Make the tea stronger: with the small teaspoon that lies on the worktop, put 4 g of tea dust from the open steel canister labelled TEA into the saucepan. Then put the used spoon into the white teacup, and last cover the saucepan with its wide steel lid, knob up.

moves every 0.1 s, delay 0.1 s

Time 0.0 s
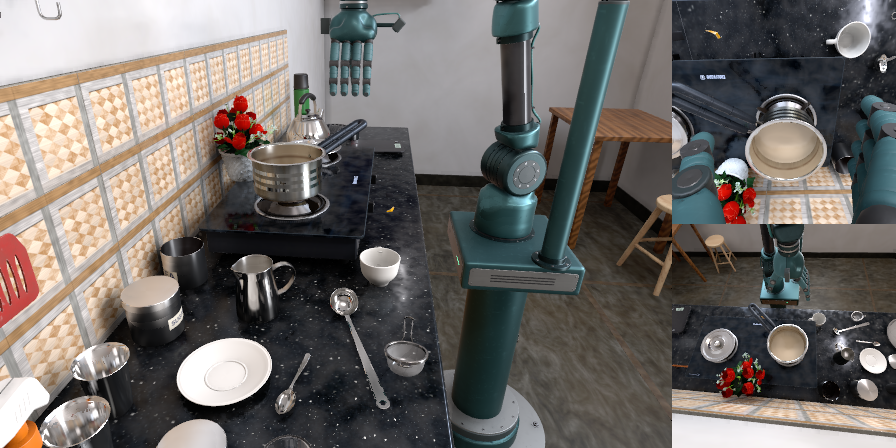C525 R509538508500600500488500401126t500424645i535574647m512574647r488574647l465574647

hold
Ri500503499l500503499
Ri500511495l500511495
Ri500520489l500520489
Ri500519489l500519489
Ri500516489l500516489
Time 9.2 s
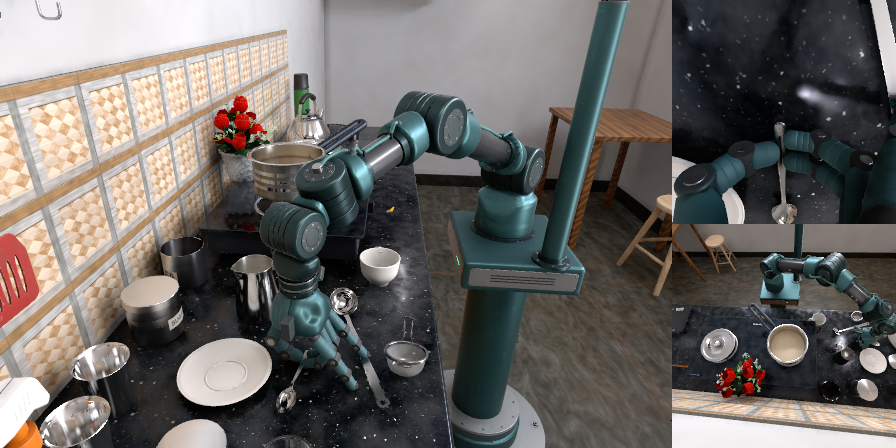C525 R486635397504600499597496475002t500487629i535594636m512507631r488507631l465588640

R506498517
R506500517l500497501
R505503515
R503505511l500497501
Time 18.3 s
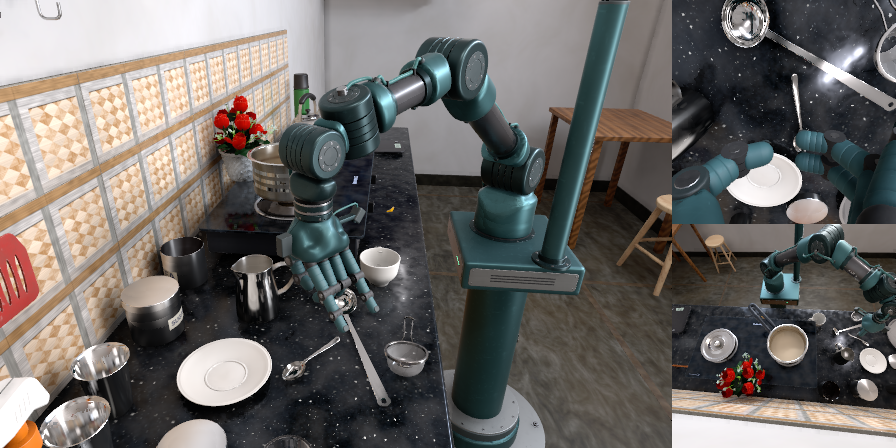C525 R491610407500600499569500428019t500481629i535600632m512518631r488518631l465601631

R499531485500495500500i500503497l500503498
R499531486499495499500
R499529488499496499500l500502498
R499527492
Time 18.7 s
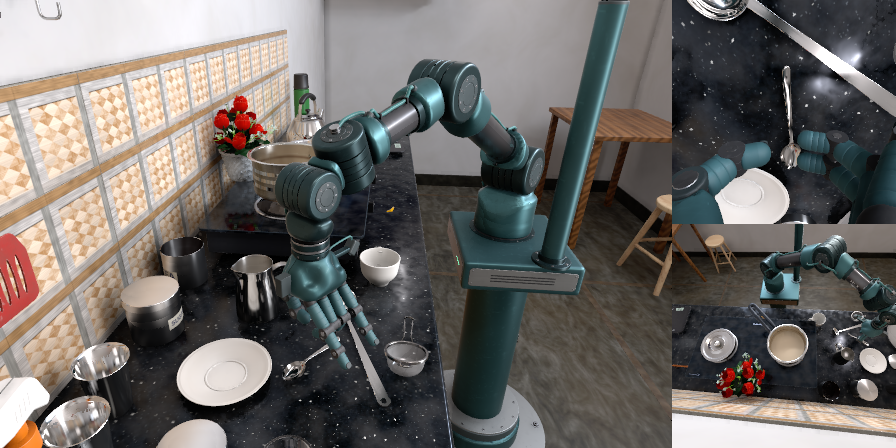C525 R490623401501600499574499433022t500479628i535600631m512519630r488519631l465601631

R500523496500498500500
R500519500500499500500
R500514500
R499509500
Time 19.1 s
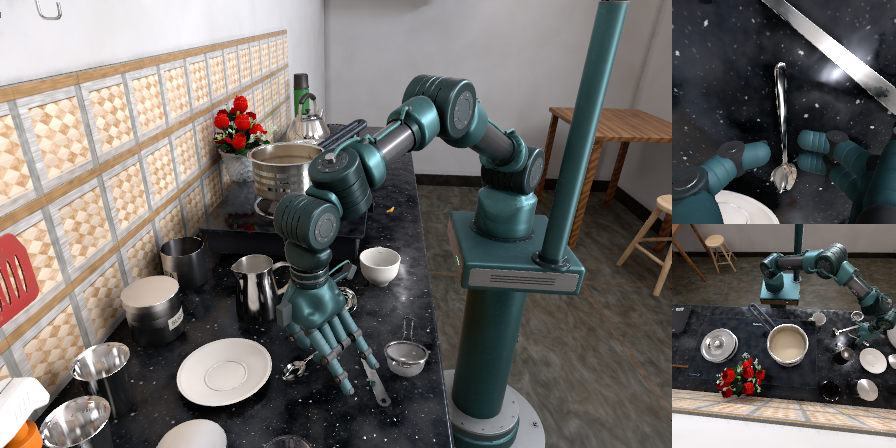C525 R490633399502600499576498435022t500479628i535600631m512519630r488519631l465602629

R499505500
hold
Ri500505496
hold
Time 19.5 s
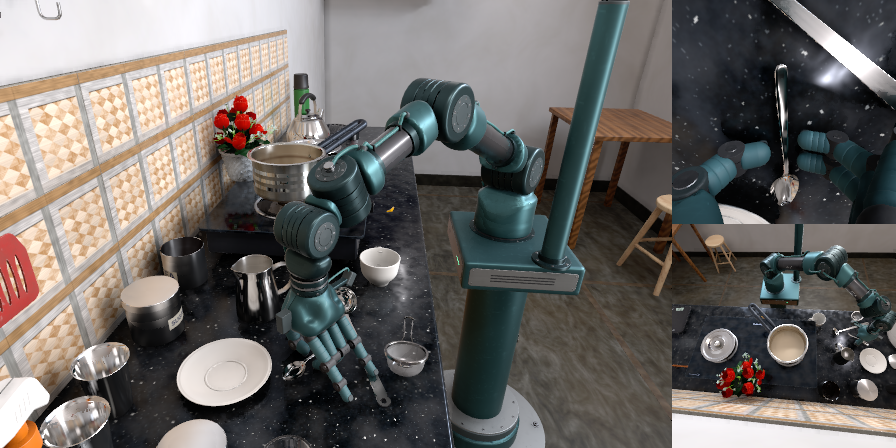C525 R490636399502600499576498435022t500479628i535601631m512519630r488519631l465602629

Ri500502498
Rt500503500m500498500r500497500
Rt500505500i500499501m500495500r500495500
Rr500495500
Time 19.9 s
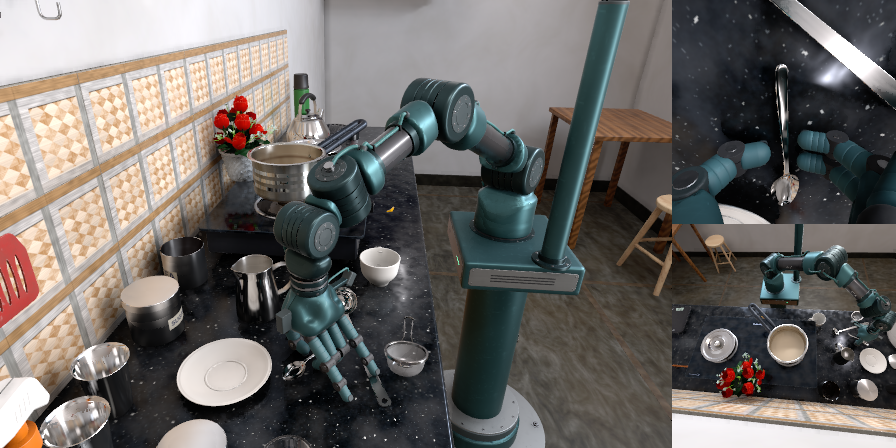C525 R490636399502600499576498435021t500479628i535604628m512519630r488518631l465602629

Rt500504500m500495500r500495500
Rt500504500m500495500r500495500
Rm500495500r500495500
Rt500504500m500495500r500495500
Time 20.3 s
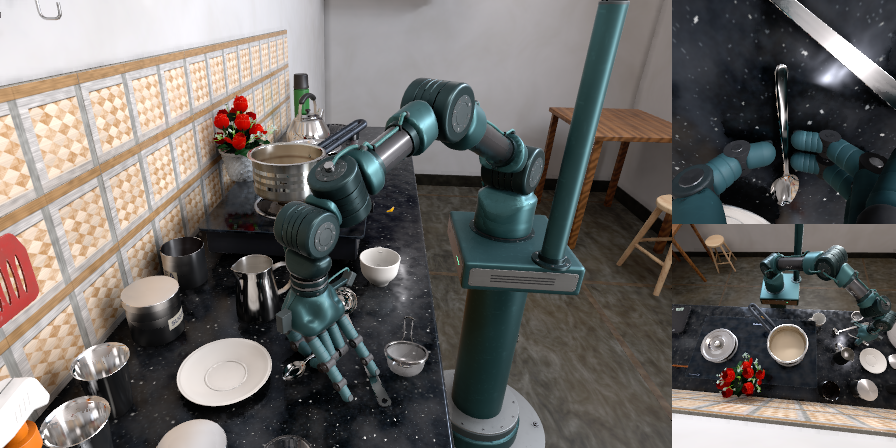C525 R490636399502600499576498435011t500483629i535603629m512513631r488512631l465602629

Rt500504500m500495500r500495500
Rt500505499m500495500r500495499
Rt500500499m500499500r500499500
Rt500502497i500497502m500499498r500499498l500498502
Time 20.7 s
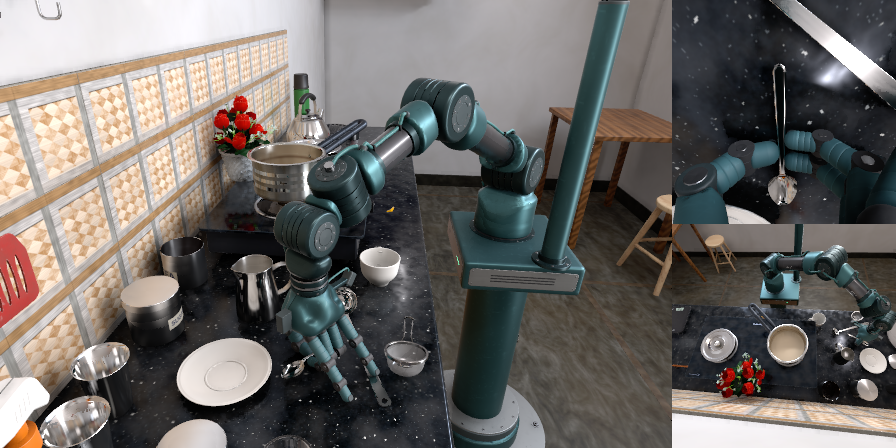C525 R490636399502600499576498435003t500487629i535603629m512508631r488507631l465602629

R500501500i500494505m500498498r500498498l500494505
Rt500504498i500494505m500497498r500497498
R500501500i500494505l500494505
R500501500i500494505l500494505
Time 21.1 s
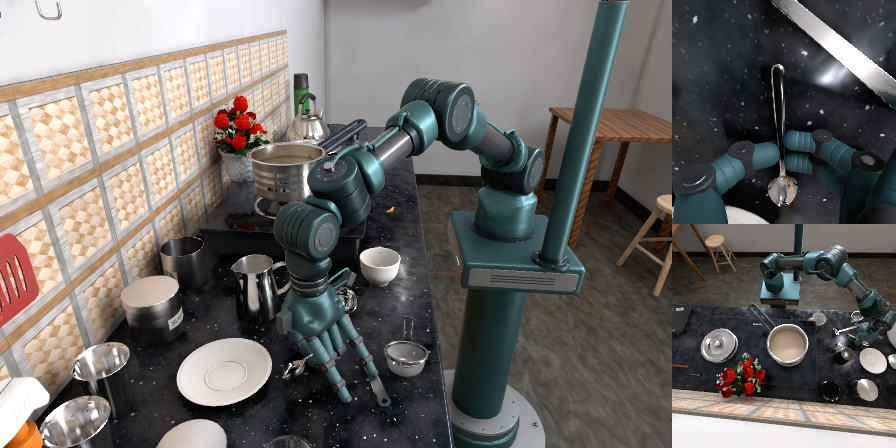C525 R490636399502600499576498435002t500487628i535600632m512508630r488507630l465598633

Ri500494505l500494505
Ri500494505
hold
Ri500493505
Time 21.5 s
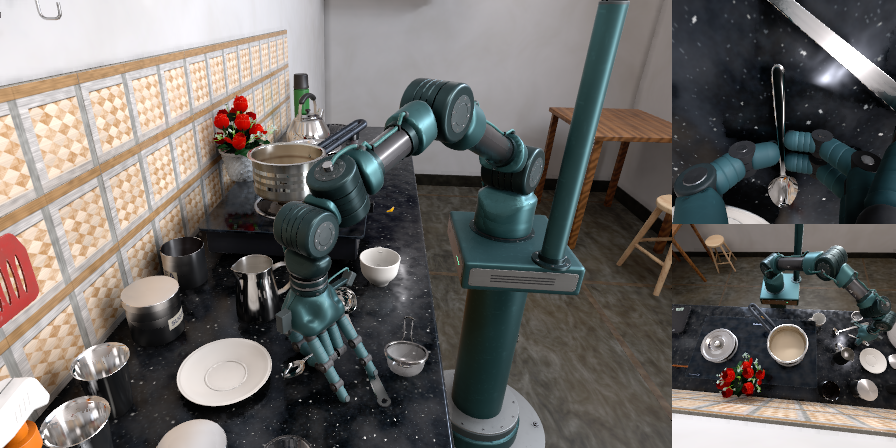C525 R490636398502600499576497435002t500487628i535598633m512508630r488507630l465595636

hold
hold
R500500501
R500497500
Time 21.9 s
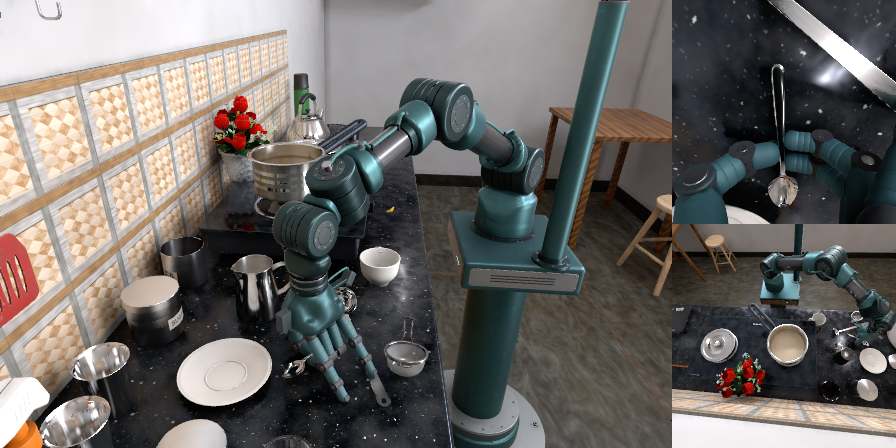C525 R490636398503600498576497435002t500487628i535597634m512508630r488507630l465594637

R500493500i500493505r500497499
R500487500
R501474503500504501500i500493504
R503462506501508502500
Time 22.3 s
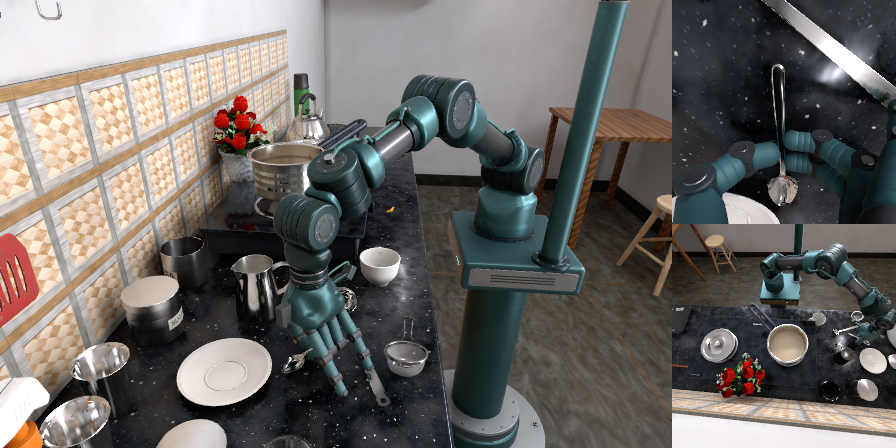C525 R490630399502600499575498434002t500487628i535589639m512508630r488507631l465591639

R504456508501510502500i500495503
R505456509501510501500i500495503
R503459513501512501500
R504463516501515501500
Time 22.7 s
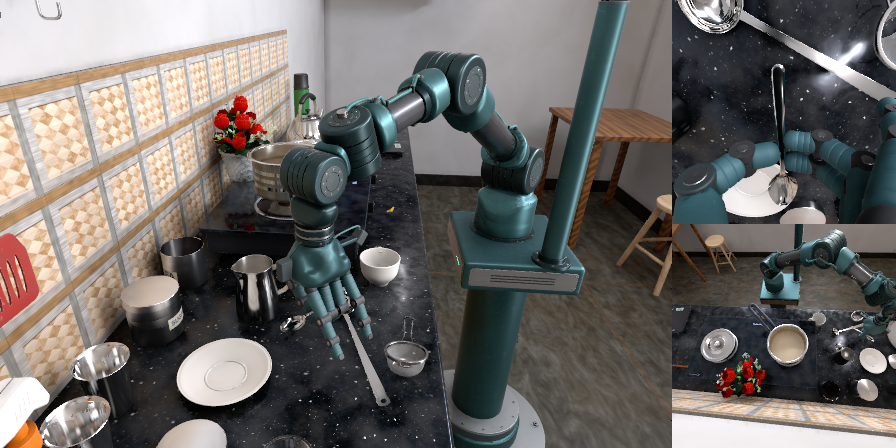C525 R491612403499600500564500423002t500487628i535583643m512508630r488507631l465591639

R504468522501519500500
R504473527500522500500
R504479532500525500500
R505482535500528500500
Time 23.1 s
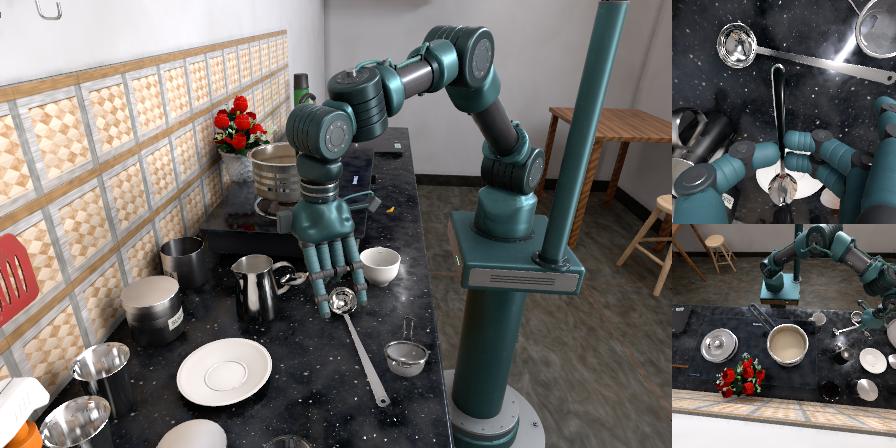C525 R493601412499600500541501409002t500487628i535582643m512508630r488507631l465591639

R504485538500529500500
R505485538500529500500
R505485539500529500500
R505485539500530500500
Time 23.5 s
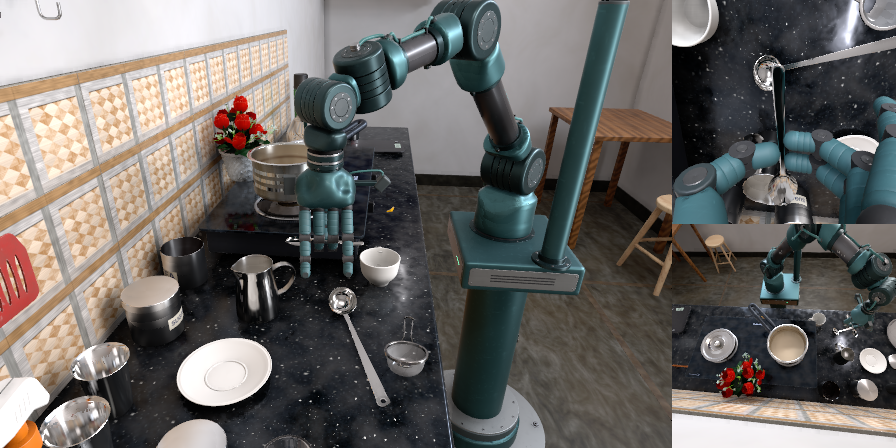C525 R495594430499600500494500400002t500487628i535582643m512508630r488507631l465591639

R504486539500529500500
R504487539500529500500
R503493540500527500500
R502500542500526500500
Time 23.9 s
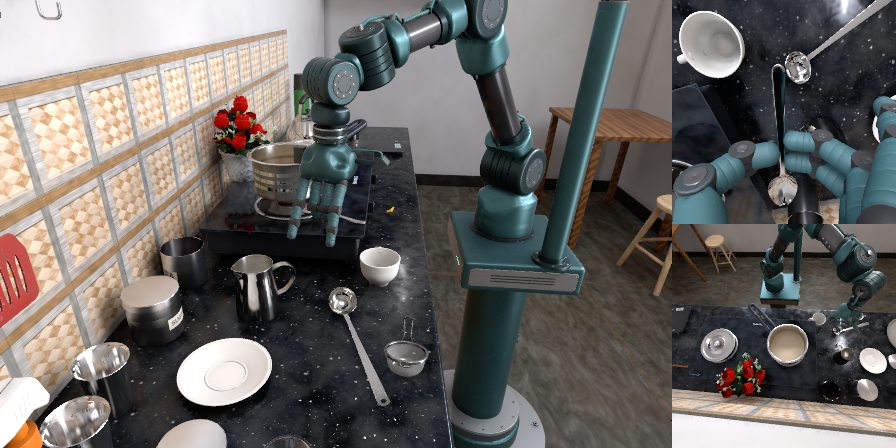C525 R497589447499600500454499411002t500487628i535582643m512508630r488507631l465591639

R499510544500523500500
R497517545500521500500
R497521542500518500500
R497520536500515500500
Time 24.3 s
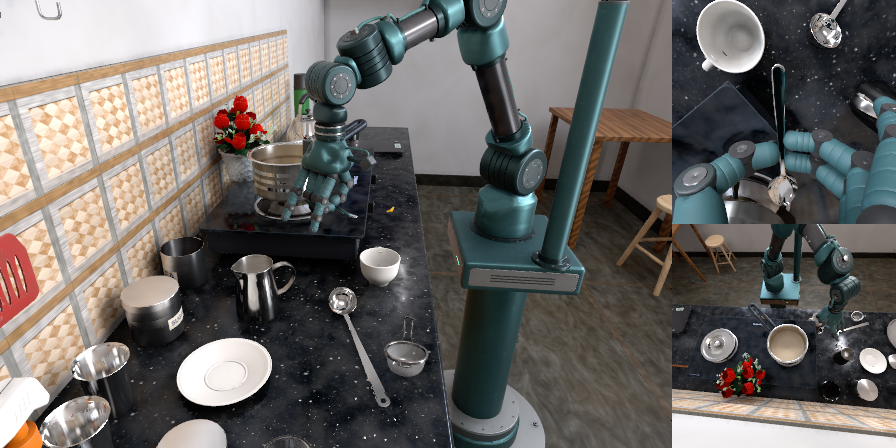C525 R496595465499600500429499430002t500487628i535582643m512508630r488507631l465591639

R498515525501510500500t500502500r500496498
R499509516501506500500
R499504507
hold
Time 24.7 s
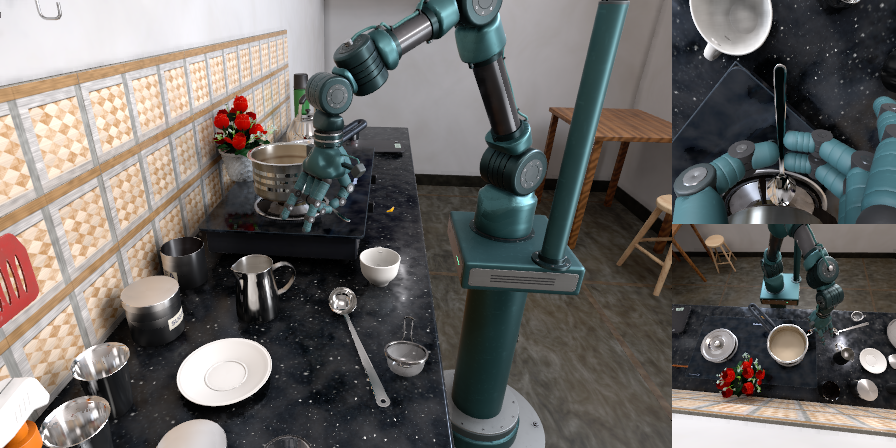C525 R496599473499600501422499438002t500486629i535582643m512508630r488506631l465591639

R500500500500500500500
hold
R500501500
R500505500
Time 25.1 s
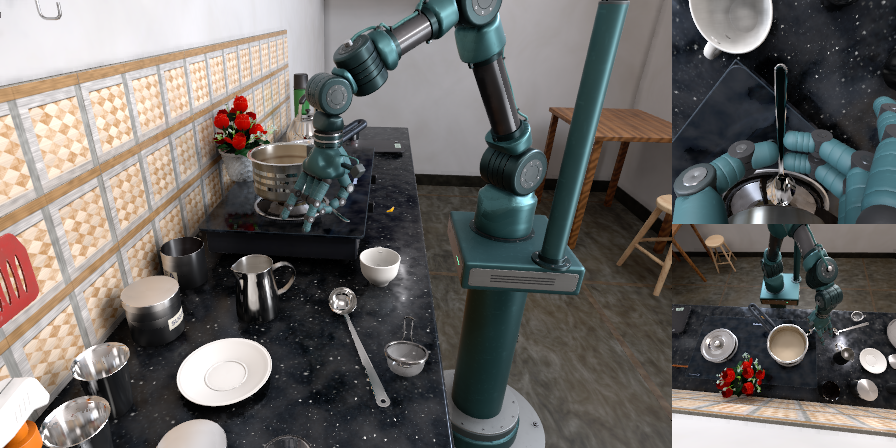C525 R496600473499600501421499438002t500486629i535582643m512508630r488506631l465591639

R500511500
R499518500500499500500
R499522500
R499520500500499500500
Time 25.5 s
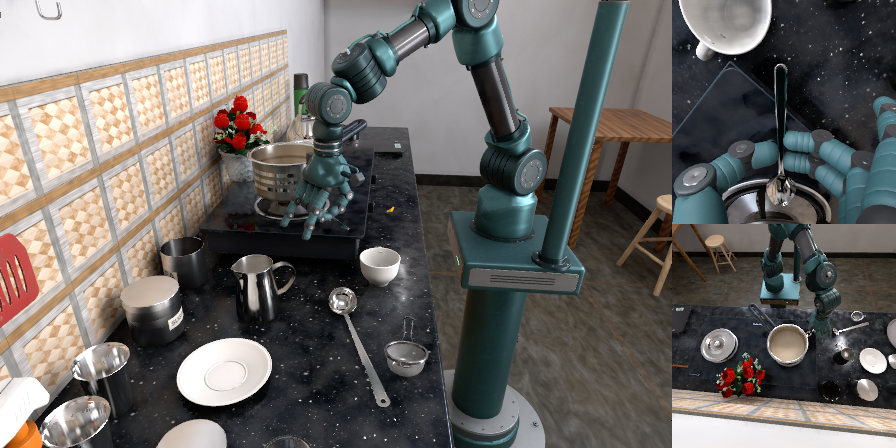C525 R495606473499600501422499437002t500486629i535582643m512508630r488506631l465591639

R500515500
R500511500
R500508500
R500505500
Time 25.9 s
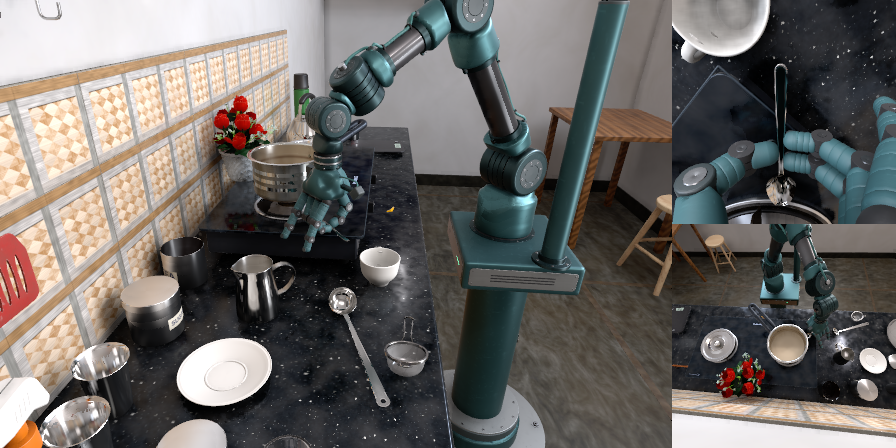C525 R495611473499600501422500437002t500486629i535582643m512508630r488506631l465591639

R500503500t500503498r500498498
hold
R500501500
hold
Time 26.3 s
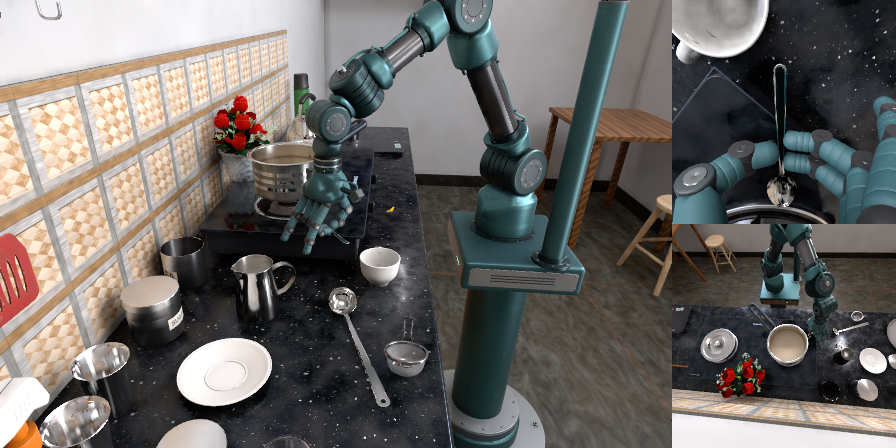C525 R495612473499600501422499437002t500487629i535582643m512508630r488506630l465591639

hold
Ri500500499
Rt500502499i500501499m500499499r500498499l500501500
Rt500501500i500501500m500499500r500499500
Rt500499500m500501500r500501500
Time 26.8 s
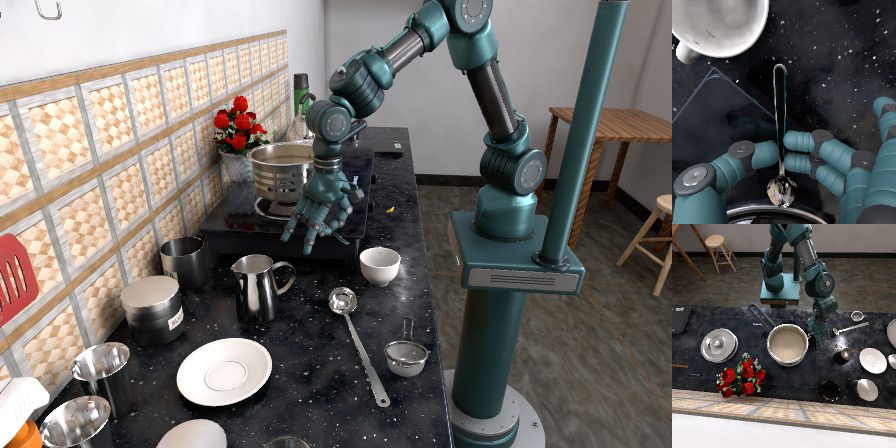C525 R495612473499600501422499437002t500487629i535583643m512508630r488507631l465591639

Ri500499501
Rt500499500m500501500
Rt500498500m500501500r500501500
Rt500496500m500503500r500503500l500501500
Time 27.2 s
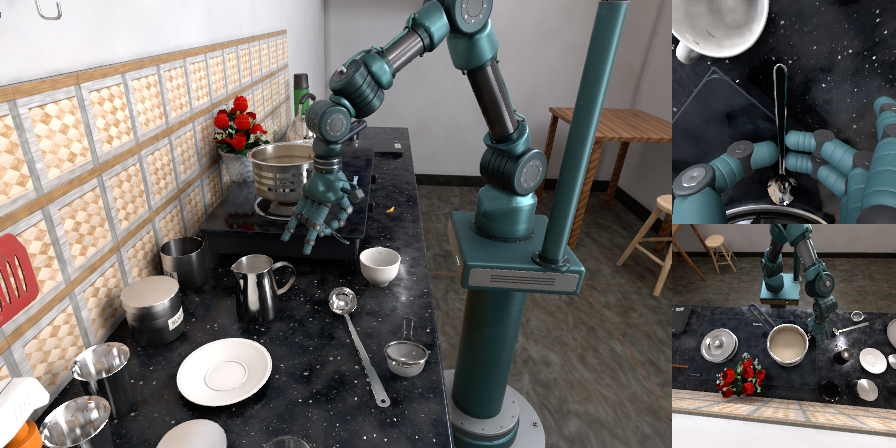C525 R495612473499600501422499437005t500485629i535582643m512509631r488508631l465591639

Rt500492500i500507496m500507500r500509500l500504497
Rt500490500i500512493m500510500r500511500l500506495
Rt500493500i500512492l500508493
Rt500495500i500509493l500508493
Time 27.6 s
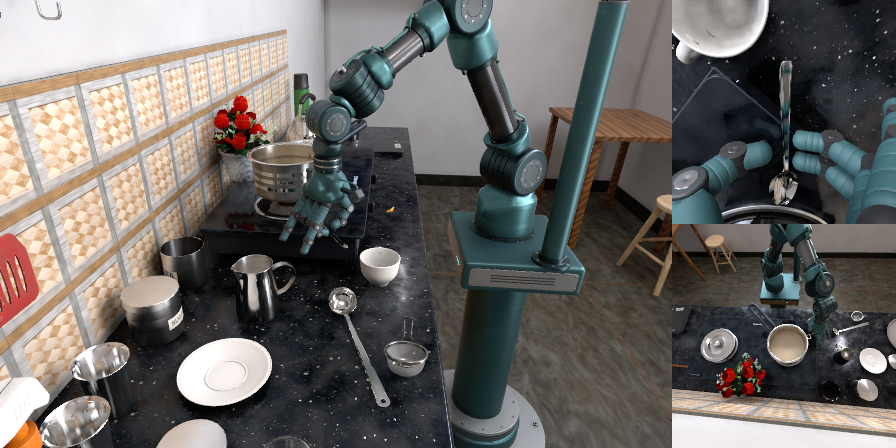C525 R495612473499600501422499437022t500478629i535592638m512518631r488518631l465596635

Ri500507494
Rt500499500i500508494l500504497
Rt500501500
Rl500501499
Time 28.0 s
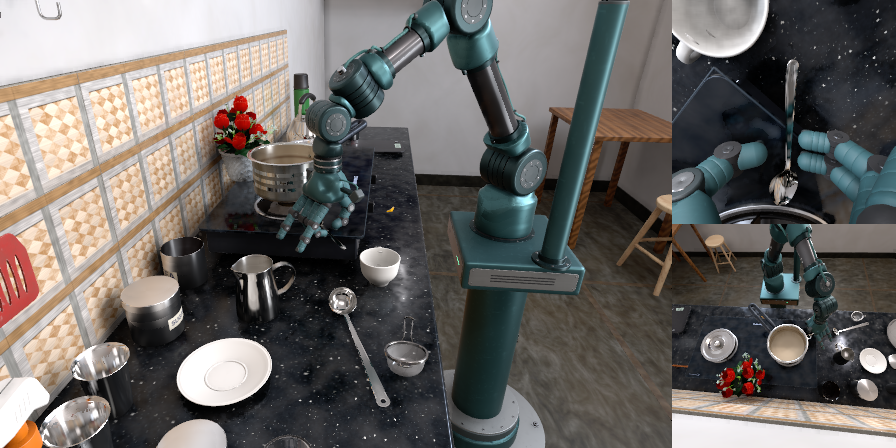C525 R495612473499600501422499437025t500476628i535602630m512520631r488520631l465602629

Ri500501499
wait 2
R500496500t500498500m500503500r500503500
R500492500t500499500m500502500r500502500
R500484499t500495500m500505500r500505500
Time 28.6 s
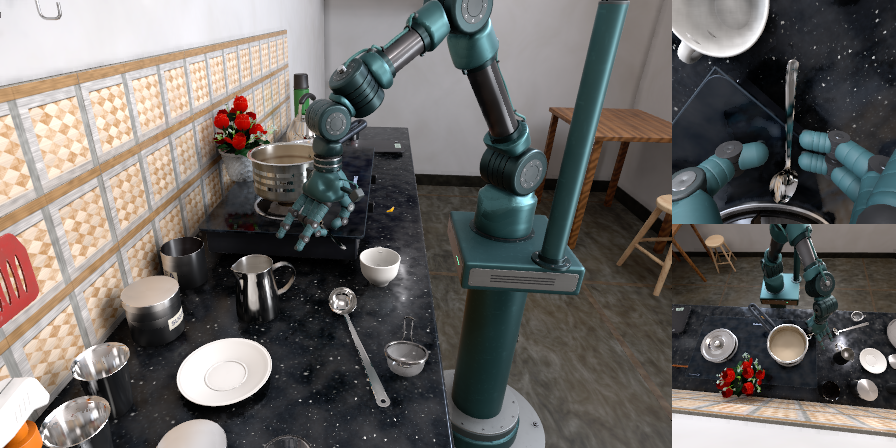C525 R495611473499600501422499437027t500477628i535602629m512521631r488521631l465602629

R501478499t500493500m500507500r500507500
R502472498500501500500t500490501m500510500r500510500
R502471498t500491502m500508501r500508501
R501477498
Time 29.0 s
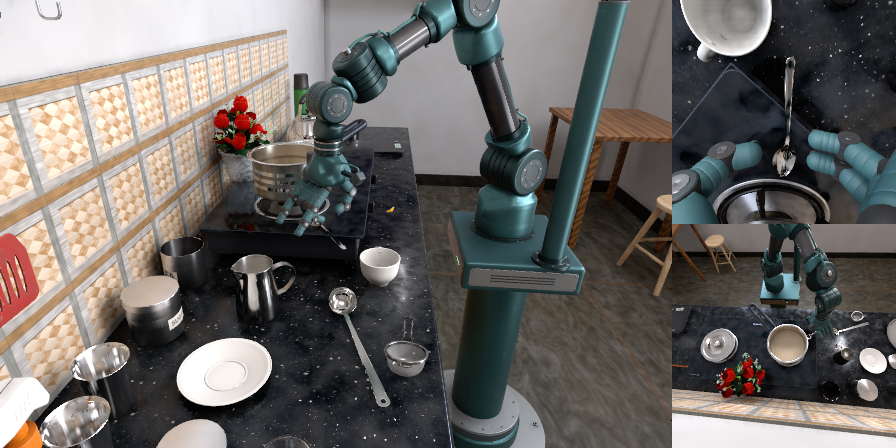C525 R496600472499600500422499438043t500469629i535602629m512530631r488530631l465602629

R501485498
R501493499
Rr500501500
Rt500499500
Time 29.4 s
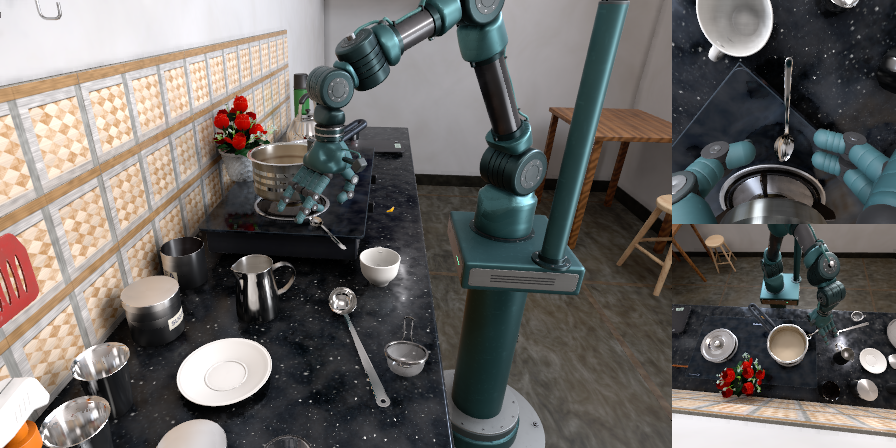C525 R496596472499600501422499438049t500465630i535602629m512532632r488533632l465602629

hold
Rt500499500
Rt500495505m500506505r500505505
Rt500483513m500518513r500518513
Rt500471515m500527514r500527514
Rt500465510m500529509r500529509
Rt500477505
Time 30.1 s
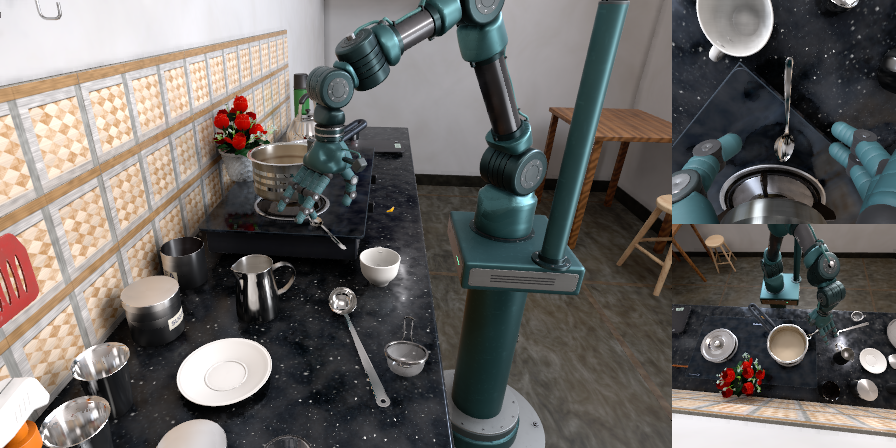C525 R496596472499600501422499438103t500440645i535602629m512561647r488561647l465602629

Rt500488500m500509501
Rt500493498m500507499r500507499
hold
R500500500500501500500t500499499m500499500r500498500
R500501499501503500500t500504499m500493500r500493500
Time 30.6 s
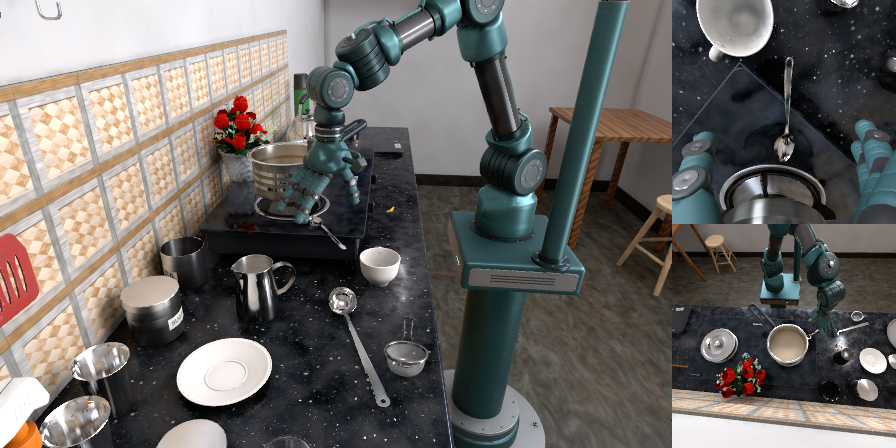C525 R496596472499600501422499438126t500426645i535602629m512573646r488572647l465602629

R499502497502506501500t500507499m500490500r500490500
R499504494503510502500t500509500m500490500r500490500
R499506491504515504500t500510500m500490500r500490500
R499507489506520505500t500509500m500489500r500489500
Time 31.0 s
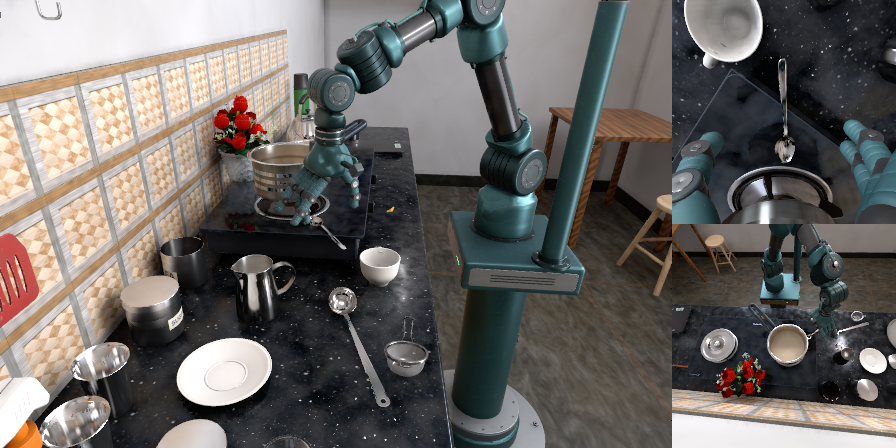C525 R496598470496600505413499450106t500435645i535602629m512560647r488559647l465602629

R500506487507523507500t500507500m500489500r500489500
R501506487507523508500t500507500m500489500r500489500
R503505487506523509500t500507499m500489500r500489500
R504504487506523509500t500508499m500489500r500488500
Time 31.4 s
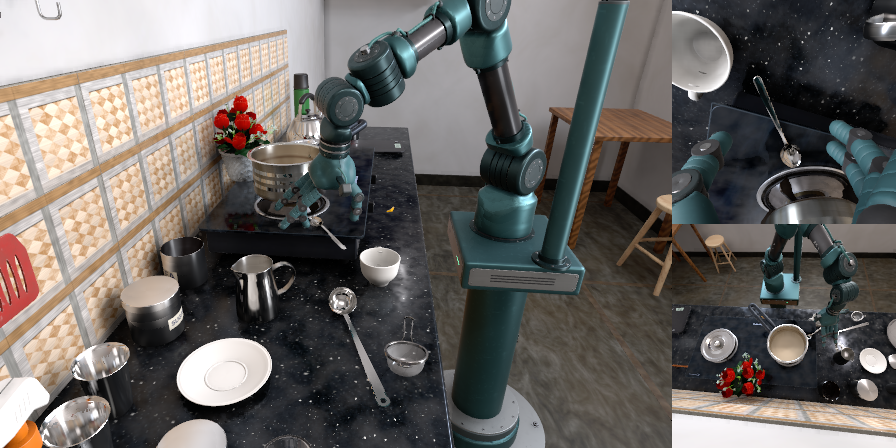C525 R496600465489598517402493481085t500443645i535602629m512546647r488546647l465602629

R505502487505523510500t500509499m500488500r500488500
R506502488505523511500t500510500m500488500r500488500
R507501489505523512500t500510500m500488500r500489500
R508500488504522513500t500511500m500488500r500489500
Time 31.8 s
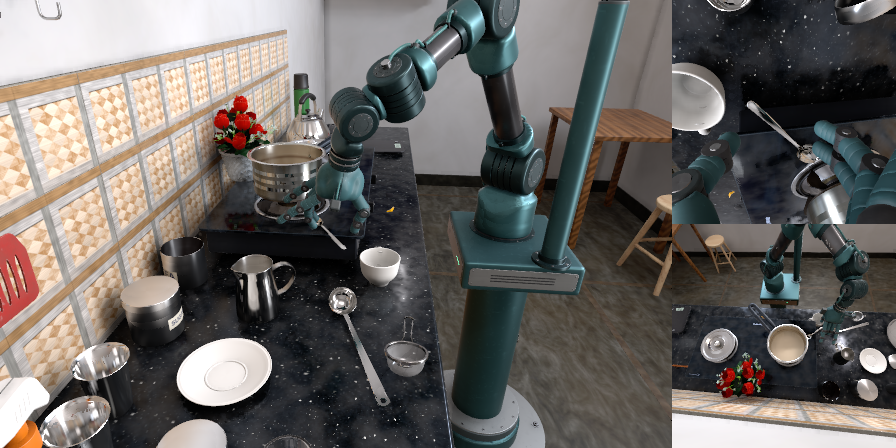C525 R498601460482594529404477514062t500452645i535602629m512532647r488532647l465602629

R509500488504521514500t500511500m500489500r500489500
R510500490504521514500t500510500m500495500r500494500
R511500490503521515500t500511500m500496500r500496500
R511501491503520516500t500512500
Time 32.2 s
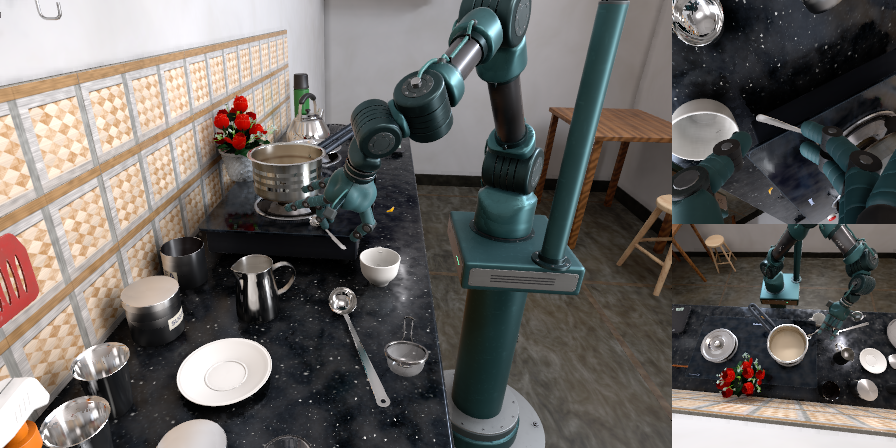C525 R502601456474588540419457541042t500462645i535602629m512523647r488523647l465602629

R511501492503519516500t500512500
R510502494502516514500t500503500m500498500r500498500
R508503495501513512500t500500499i500499501l500499501
R506504496501512511500t500502500i500501500m500500499r500499500l500501500
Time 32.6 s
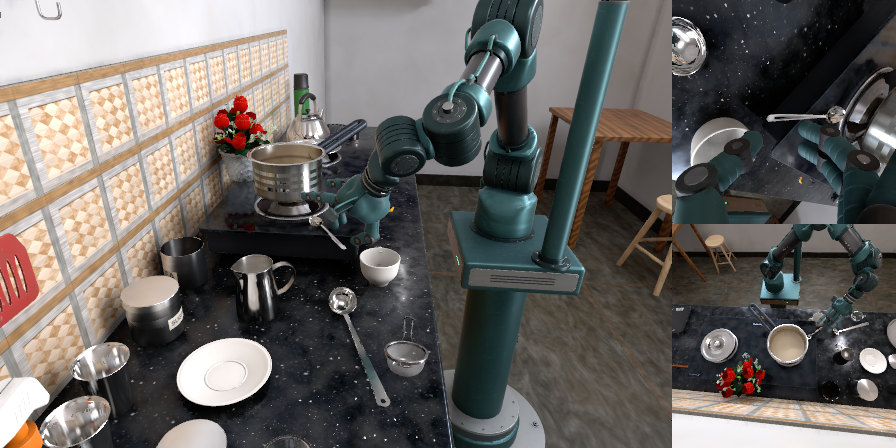C525 R506601453467581549442442557033t500470645i535602629m512521647r488521647l465602629

R505505497502511511500t500506500m500501500r500501500
R505505498502510511500m500501500r500501500
R505507499502510512500t500506500
R504508499501510512500t500501500i500499500m500499500r500499500l500498502
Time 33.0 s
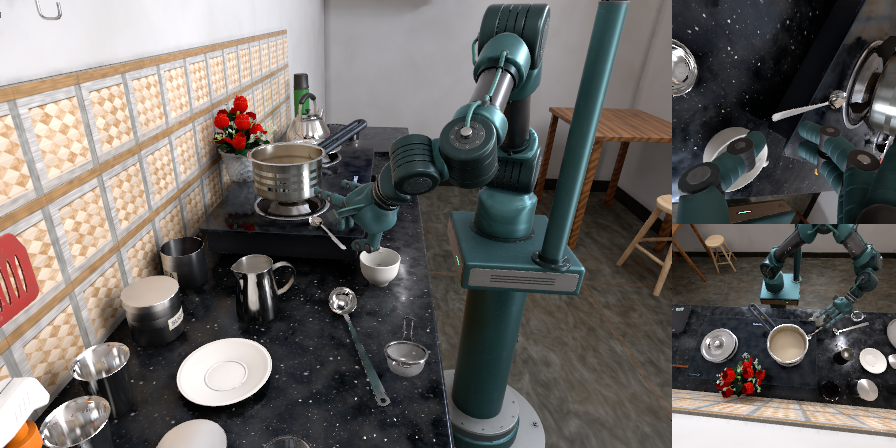C525 R508603452462573556462432563028t500475645i535602630m512521647r488521647l465603629

R503511500502509512500t500502500i500501499m500500501r500500499l500499500
R502513501502509512500i500502498m500501500
R501514502502508513500i500503497m500501500
R501514502502508513500i500503497m500500499r500500501
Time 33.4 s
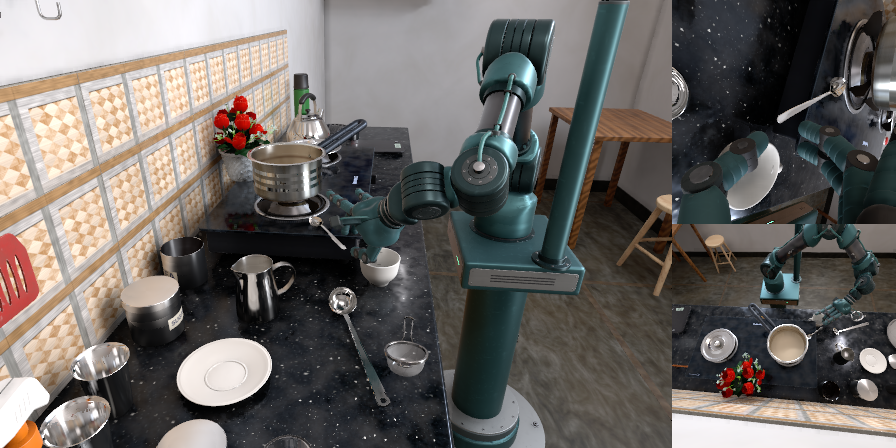C525 R509608453458565563484426565027t500476645i535600631m512521647r488521646l465599632

R501513502502507514500i500504497r500500501l500502498
R499512503502506513500
R498510505502505511500i500502498l500502498
R496508507503503508500
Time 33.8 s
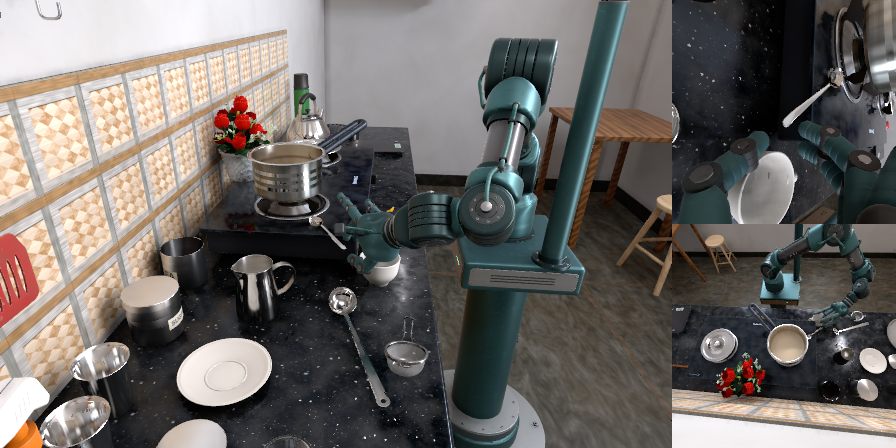C525 R509613454453555569504423564026t500476645i535603629m512521646r488521647l465597634

R495505508504501506500l500502498
R494503509504501504500
R494502509503500503500
R495502508503500502500l500504496
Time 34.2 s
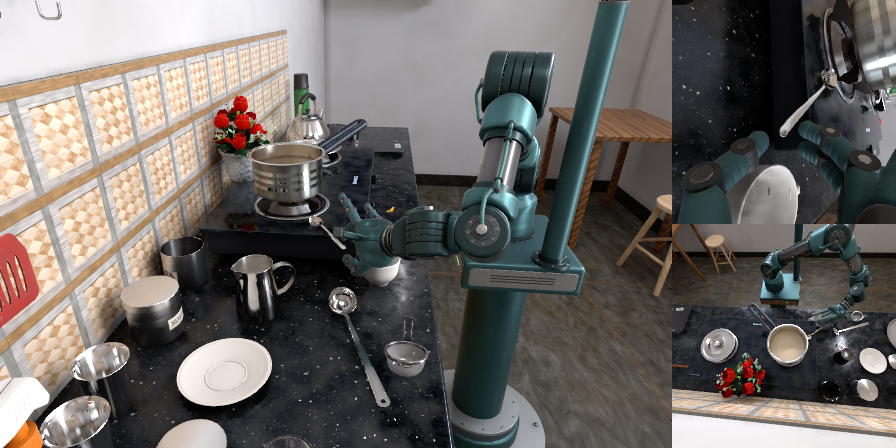C525 R506614458450548572510420560026t500476645i535603629m512521646r488521647l465595635

R496501507503500501500
R497501505502500501500
R498500503501500501500
R499500501
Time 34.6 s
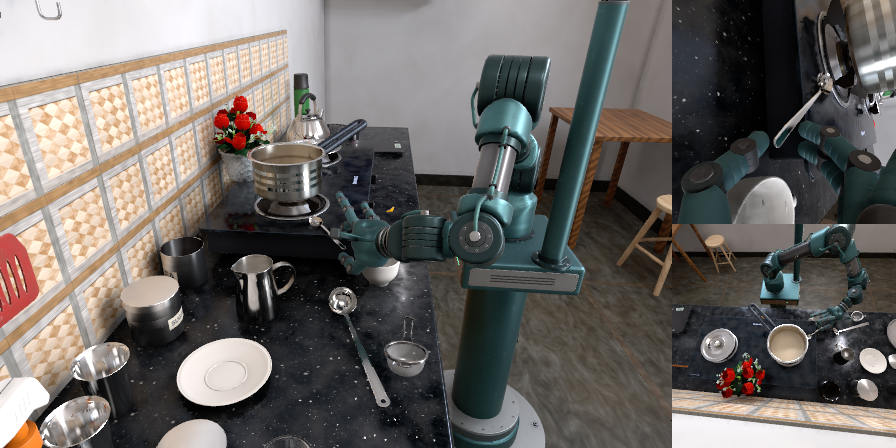C525 R505615460450545574511419557026t500476645i535603629m512521646r488521647l465595635

hold
hold
Rt500502500m500499501r500498500l500507494
Rt500506500m500496501r500494500
Rm500496500l500507494
